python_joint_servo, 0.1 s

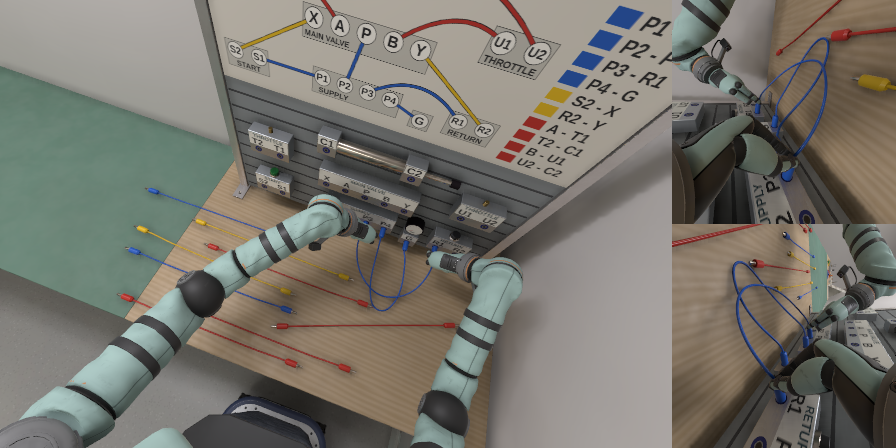R joints 58 23 15 70 85 -110 -64, 673 -258 89, 58 -3 -82, -2 100 -5, 0, tips 16 37 105, 15 44 106, 5 38 53. L joints 77 11 -32 56 73 -70 -45, 676 -62 89, 57 2 -82, 3 100 5, 0, tips 15 -35 105, 15 -42 105, 5 -38 53. Torso joints 183. Base. Camera 256 -41 809, 50 7 -86, 31 -94 11
right.servo_j([1.010, 0.405, 0.267, 1.220, 1.481, -1.918, -1.120])
right.gripper.move(0.000)
right.move_thumb(0.016, 0.037, 0.105)
right.move_index(0.015, 0.044, 0.106)
right.move_middle(0.005, 0.038, 0.053)
left.servo_j([1.347, 0.196, -0.559, 0.980, 1.276, -1.228, -0.780])
left.gripper.move(0.000)
left.move_thumb(0.015, -0.035, 0.105)
left.move_index(0.015, -0.042, 0.105)
left.move_middle(0.005, -0.038, 0.053)
torso.move(0.183)
base.move(0.000, 0.000, 0.000)

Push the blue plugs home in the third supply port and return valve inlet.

right.servo_j([1.008, 0.402, 0.267, 1.221, 1.473, -1.905, -1.128])
right.move_thumb(0.015, 0.054, 0.097)
right.move_index(0.018, 0.025, 0.095)
right.move_middle(0.005, 0.037, 0.055)
left.servo_j([1.343, 0.199, -0.558, 0.985, 1.275, -1.228, -0.783])
left.move_thumb(0.015, -0.052, 0.096)
left.move_index(0.017, -0.026, 0.096)
left.move_middle(0.005, -0.038, 0.055)
